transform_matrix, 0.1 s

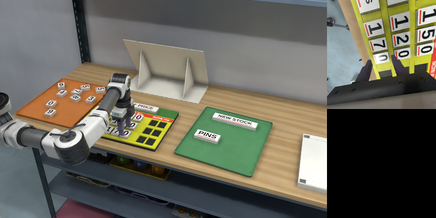R 690 -131 934, 1 0 -100, 86 52 1, 54. Base. Camera 103 -1171 1801, 51 67 -55, 79 -61 -1
matrix: -0.518 0.856 0.006 0.690 0.856 0.518 0.004 -0.131 0.001 0.007 -1.000 0.934; gripper: 0.054
base: 0.000 0.000 0.000

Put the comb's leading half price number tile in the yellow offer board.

matrix: -0.480 0.877 0.006 0.690 0.877 0.480 0.004 -0.119 0.001 0.007 -1.000 0.948
